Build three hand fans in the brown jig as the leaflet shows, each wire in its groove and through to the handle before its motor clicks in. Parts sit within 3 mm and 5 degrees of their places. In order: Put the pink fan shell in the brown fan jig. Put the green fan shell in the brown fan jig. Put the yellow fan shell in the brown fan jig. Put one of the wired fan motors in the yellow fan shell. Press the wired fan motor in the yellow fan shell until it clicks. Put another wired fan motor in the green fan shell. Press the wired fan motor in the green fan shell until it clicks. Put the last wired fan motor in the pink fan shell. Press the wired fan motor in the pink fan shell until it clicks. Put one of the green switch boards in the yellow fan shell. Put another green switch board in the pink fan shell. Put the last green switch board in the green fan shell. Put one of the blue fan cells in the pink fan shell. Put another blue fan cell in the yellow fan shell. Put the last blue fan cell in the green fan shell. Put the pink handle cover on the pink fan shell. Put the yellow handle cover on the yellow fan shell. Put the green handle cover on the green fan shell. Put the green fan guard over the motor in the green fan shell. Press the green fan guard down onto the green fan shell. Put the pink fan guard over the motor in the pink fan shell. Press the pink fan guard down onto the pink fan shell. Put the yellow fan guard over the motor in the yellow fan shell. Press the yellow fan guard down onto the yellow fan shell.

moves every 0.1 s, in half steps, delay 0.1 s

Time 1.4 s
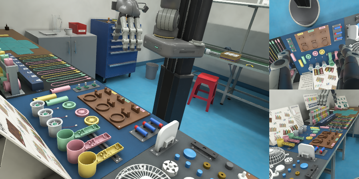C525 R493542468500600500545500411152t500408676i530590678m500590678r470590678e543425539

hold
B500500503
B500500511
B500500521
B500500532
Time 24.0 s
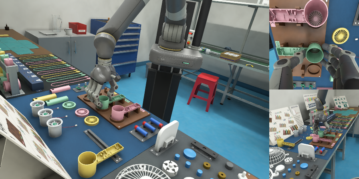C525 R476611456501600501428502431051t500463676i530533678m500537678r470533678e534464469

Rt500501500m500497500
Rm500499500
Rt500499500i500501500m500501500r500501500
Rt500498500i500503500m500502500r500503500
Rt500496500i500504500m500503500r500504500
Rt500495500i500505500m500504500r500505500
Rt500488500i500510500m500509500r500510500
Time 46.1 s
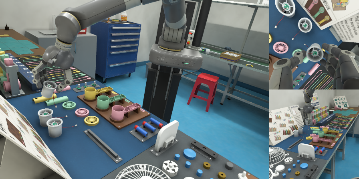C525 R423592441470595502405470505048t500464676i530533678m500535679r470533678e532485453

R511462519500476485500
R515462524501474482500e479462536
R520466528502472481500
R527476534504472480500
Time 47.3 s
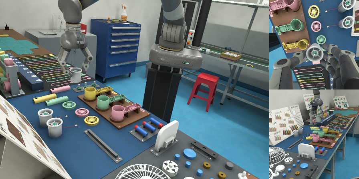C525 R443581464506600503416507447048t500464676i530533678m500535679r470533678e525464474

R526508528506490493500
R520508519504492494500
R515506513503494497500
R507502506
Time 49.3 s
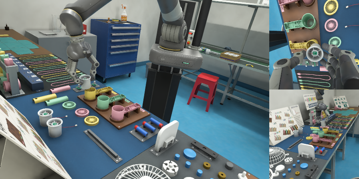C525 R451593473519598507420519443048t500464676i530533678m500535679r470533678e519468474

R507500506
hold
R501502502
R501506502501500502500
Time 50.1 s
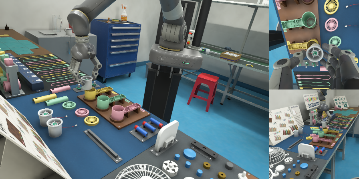C525 R453594475510599501419509442048t500464676i530533678m500535679r470533678e522464476

R507502506492500512500
R506502504496500506500
R506502504497500503500
R505502506497500503500
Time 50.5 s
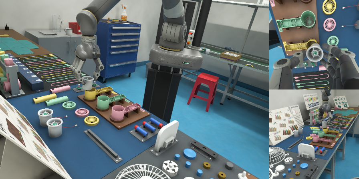C525 R454595476502600495419499442048t500464676i530533678m500535679r470533678e525459480

R504500505
R503500501
hold
hold
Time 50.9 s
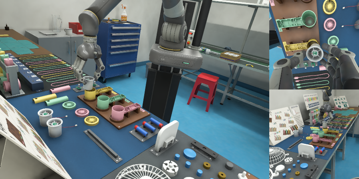C525 R455595476501600494419497442048t500464676i530533678m500535679r470533678e525458482

hold
R497494499506500493500
R494490496511500486500
R488490488512500483500
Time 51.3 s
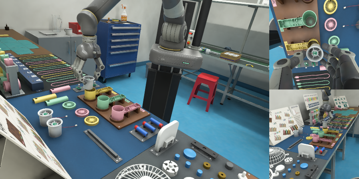C525 R454594476505600497419502442048t500464676i530533678m500535679r470533678e525459481

R484492485510500484500
R482494484508500488500
R482492484507500490500
R483488483506500493500
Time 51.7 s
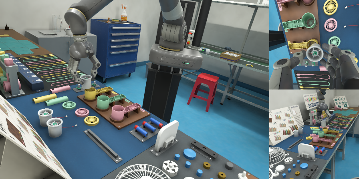C525 R451593473515599505420515442048t500464676i530533678m500535679r470533678e521465476

R486484484505500496500
R493474490
R499466494
R502466499
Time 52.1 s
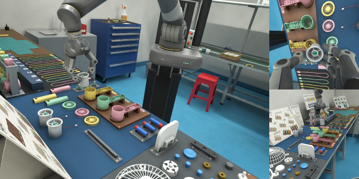C525 R449588470518598507420519443048t500464676i530533678m500535679r470533678e519467474

R502474499
R502486499
Re502504495
hold
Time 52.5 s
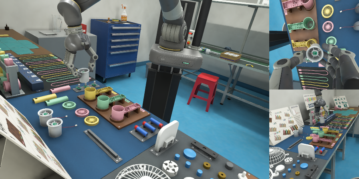C525 R449583470518598507420519443048t500464676i530533678m500535679r470533678e521464476

hold
hold
hold
hold
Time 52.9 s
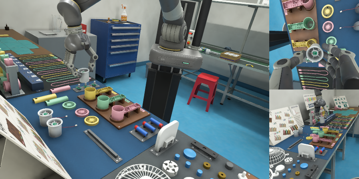C525 R449583470518598507420519443048t500464676i530533678m500535679r470533678e521465475

hold
hold
R498512501
R499524503
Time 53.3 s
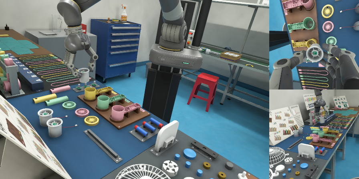C525 R449584470518598507420519443048t500464676i530533678m500535679r470533678e521465475

R499532503501500497500
R499532503
R503524505
R508516512
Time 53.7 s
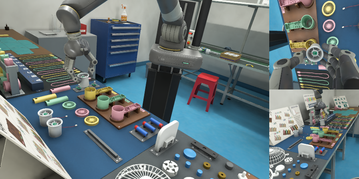C525 R449590471519598508420520443048t500464676i530533678m500535679r470533678e518468473

R511508515
R512502512
R514500511
R512500512
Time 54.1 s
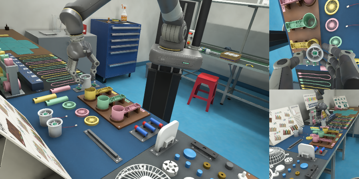C525 R451592474519598507420520443048t500464676i530533678m500535679r470533678e519468474

hold
R502500504
R503502501
R503506501499500503500
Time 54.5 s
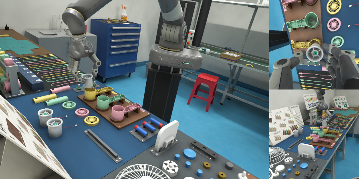C525 R453592475519598507420520443048t500464676i530533678m500535679r470533678e519467475

R501506502493500510500
R502504504488502517500
R505502506486500517500
R507502506486500517500
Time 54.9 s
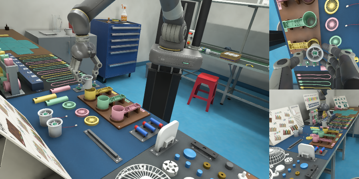C525 R453594475512599503419512443048t500464676i530533678m500535679r470533678e522464477

R507504506491500513500
R507502506496500506500
R507502506497500503500
R506502504497500503500
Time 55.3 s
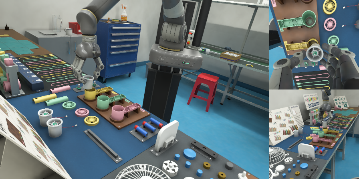C525 R454594477503600495418500442048t500464676i530533678m500535679r470533678e525459481

R503500503
hold
hold
R501500502
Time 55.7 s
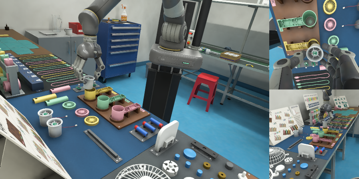C525 R455594477501600494418498442048t500464676i530533678m500535679r470533678e526457482

hold
hold
hold
R504500498500496500500
R508502498502490499500
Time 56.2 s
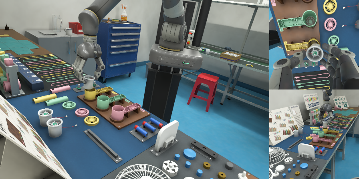C525 R455595477502600494418498442048t500464676i530533678m500535679r470533678e526457482

R508502498501490497500
R505502497501490497500
R505502497506488493500
R506504495510484489500
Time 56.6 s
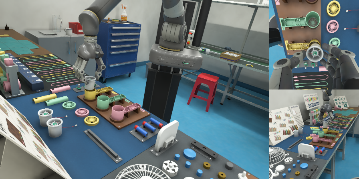C525 R456595477503600495423500436048t500464676i530533678m500535679r470533678e525457482

R501504493508476494500
R498502496504470498500
R500502500500468500500
R500502500500468500500e496500502
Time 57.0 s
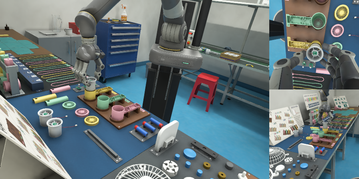C525 R457596476508600502436507424048t500464676i530533678m500535679r470533678e524460480

R500502500500470500500
R502504499500474500500
R500504500500498500500
R500502500500520500500
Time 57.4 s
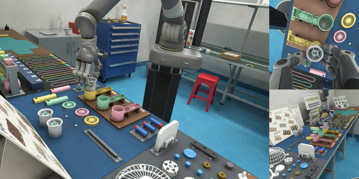C525 R457596476508600504455507411048t500464676i530533678m500535679r470533678e523459481

R500502500500506500500
R500504500500484500500
R500502500500484500500
hold
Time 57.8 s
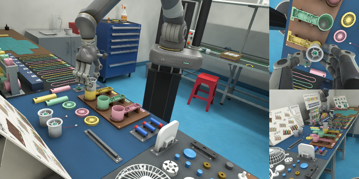C525 R457597476508600504454507412047t500464676i530533678m500534678r470533678e523460481

hold
hold
hold
R500502500500496500500
R500502500500494500500
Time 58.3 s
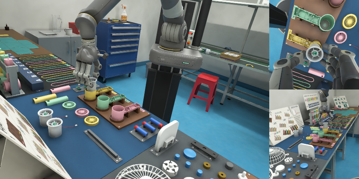C525 R457597476508600504456507410047t500464676i530533678m500534678r470533678e522460481

R500502500500490500500
R500504500500488500500
R500504500500496500500
R501504502500508500500
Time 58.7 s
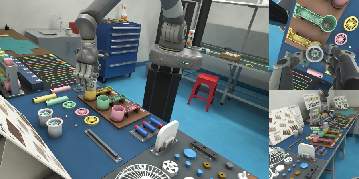C525 R457598476507600504463507408047t500464676i530533678m500534678r470533678e522460482

R501502502500524500500
R503502501500534500500
R502504499t500501500
R500504500
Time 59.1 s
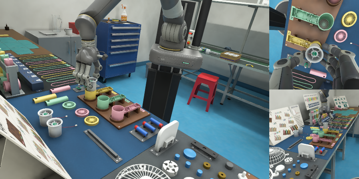C525 R457598476508600503448507415046t500464676i530533678m500534678r470533678e522460480

R498502501500512500500
R501502502500526500500
R501502502500520500500t500501500
hold
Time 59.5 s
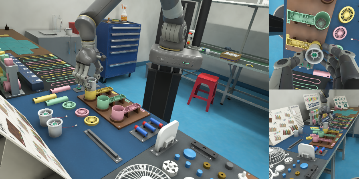C525 R457599476508600502439507421045t500465676i530533678m500534678r470533678e522461479

R500500500
hold
hold
R502496499502500504500e512500492
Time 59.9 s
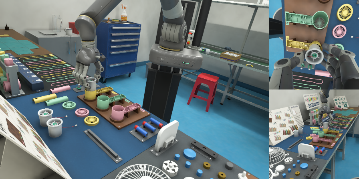C525 R457599476508600502436507423045t500465676i530533678m500534678r470533678e522461479

R502494499502500508500
R502496499493498510500i500499500m500498500
R501498497485498511500
R500500500486500509500
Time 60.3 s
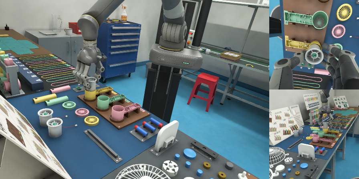C525 R457599476503600500437503423045t500465676i530533678m500533678r470533678e524459480

hold
R502502499
R501504502502502499500
R499504503504492498500
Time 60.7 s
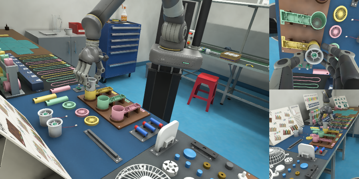C525 R457599475500600494437496423045t500465676i530532678m500533679r470533678e524457483

R500502500505484497500
R499502498505500497500
R498504496505518497500
R499504498505506497500
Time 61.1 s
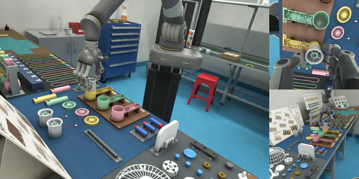C525 R457600476501600498439499420045t500465676i530532678m500533679r470533678e524458482

R499502498504484498500
R500502500502484499500
R500500500
hold
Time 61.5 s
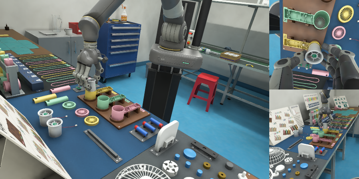C525 R457600475503600501442502419045t500465676i530532678m500533679r470533678e524460480

hold
hold
hold
hold
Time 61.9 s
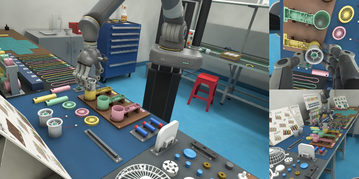C525 R457600475503600501442502418045t500465676i530532678m500533679r470533678e524460480

R500502500500496500500
hold
R500502500500500500500
R500502500500508500500
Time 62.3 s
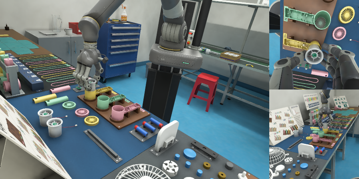C525 R457601475503600501444502418045t500465676i530532678m500533679r470533678e523460480

R500504500500524500500
R500504500500534500500
hold
R500502500
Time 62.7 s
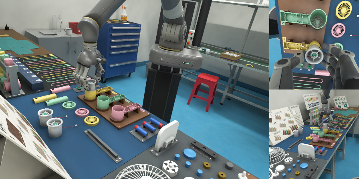C525 R457601475503600501431503427045t500465676i530532678m500533679r470533678e524461478

R501502502498512501500
R500504500500526500500
R500502500500520500500
hold
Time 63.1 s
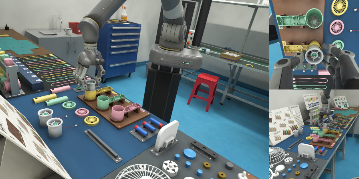C525 R457602476503600500423502436045t500465676i530532678m500533679r470533678e524462477

hold
hold
hold
R500500500500526500500e508508485
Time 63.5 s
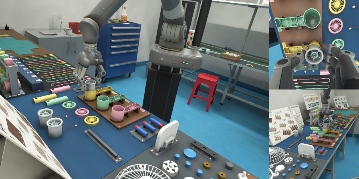C525 R457602475503600500421502438045t500465676i530532678m500533679r470533678e524462477

R501500502500552500500
R502502499500560500500
R500502500500560500500
R501502502500554500500
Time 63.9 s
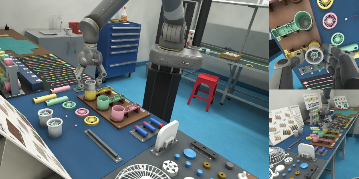C525 R457602475503600499406502466045t500465676i530532678m500533679r470533678e526464473

R501502502500540500500
R500504500500504500500
R500504500500472500500
R500502500500458500500
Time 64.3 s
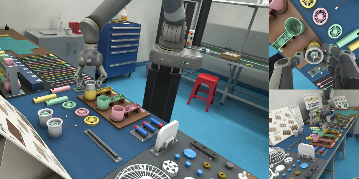C525 R457603475502600498400502491045t500465676i530532678m500533679r470533678e527466470

R500502500500460500500e493496508
R500502500500494500500
R500504500500528500500
R500504500500542500500
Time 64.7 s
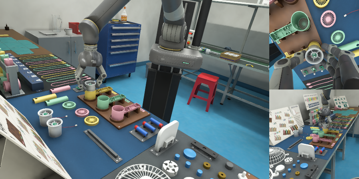C525 R457604476503600499404502471045t500465676i530532678m500533679r470533678e526465472

R500504500500540500500
R502502499500506500500
R500502500500472500500
R498502501500458500500
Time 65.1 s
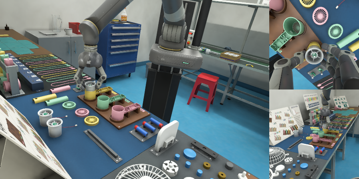C525 R457604475502600498400502491045t500465676i530532678m500533679r470533678e527467469

R500502500500456500500
R500502500500466500500
R500500500500478500500
hold
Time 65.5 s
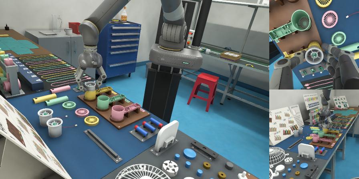C525 R457605475503600499408502462045t500465676i530532678m500533679r470533678e524465473

R500500500500498500500
hold
hold
hold
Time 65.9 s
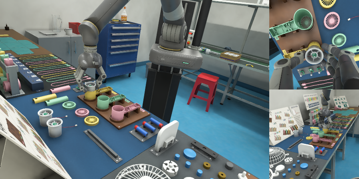C525 R457605475503600499409502458045t500465676i530532678m500533679r470533678e524465473

Rm500499500
Rm500500501
Rt500498500i500502500m500502500r500502500
Rt500497500i500503500m500503500r500503500
Rt500496500i500504500m500503499
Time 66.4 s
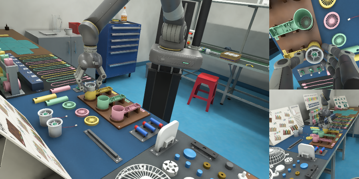C525 R457605475503600499409502458046t500465676i530533678m500534679r470534678e524465473

hold
hold
hold
hold
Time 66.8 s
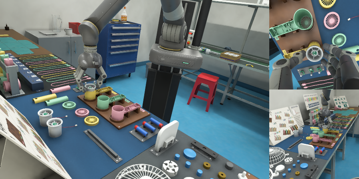C525 R457605475503600499409502458052t500461676i530536678m500537678r470536678e524465473

hold
R500500500500492500500
R500500500499480503500
R502498499499474503500
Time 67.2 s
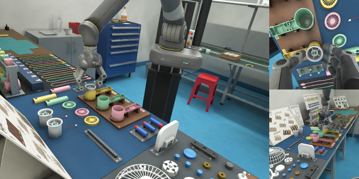C525 R457605475503600499411502454052t500461676i530536678m500537678r470536678e524465473

R502498499501472502500
R500500500501472502500
R500500500499472503500
R500500500499480503500e503496503
